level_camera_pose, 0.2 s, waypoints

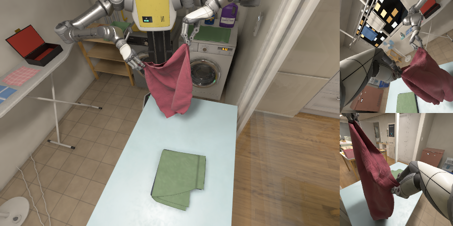R -186 593 807, 58 81 -5, 13 -16 -98, 0, tips 17 42 135, 26 55 136, 4 52 136, -12 51 131. L 69 398 711, -16 96 -22, 98 19 10, 0, tips 18 -49 134, 27 -57 137, 5 -48 132, -11 -51 131. Base. Camera 986, -3 80 61, 100 4 0
R453648452558581495513484402000t500500500i500500500m500500500r500500500 L517599428484596478598519510000t500500500i500500500m500500500r500500500 B500500500

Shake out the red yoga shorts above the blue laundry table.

R454643450552585490511481402000t505537481i494479490m501488493r500501500 L522601426484596477596521521000t504468482i492526488m500503498r500499500
